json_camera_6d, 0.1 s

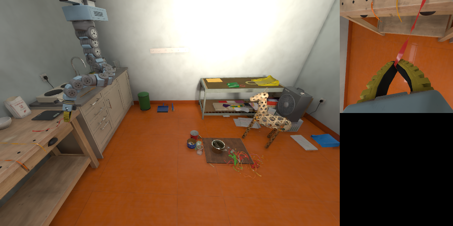R -768 61 1008, -24 96 17, -35 -25 90, 0. Base. Camera 1588, -4 -84 -54
{"arm": {"position": [-0.768, 0.061, 1.008], "rotation": [-0.906, -0.152, -0.395, -0.352, -0.249, 0.902], "gripper": 0.000}, "base": [0.000, 0.000, 0.000]}

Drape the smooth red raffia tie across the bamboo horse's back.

{"arm": {"position": [-0.732, 0.041, 0.975], "rotation": [-0.882, -0.114, -0.457, -0.424, -0.229, 0.876], "gripper": 0.000}, "base": [0.000, 0.000, 0.000]}
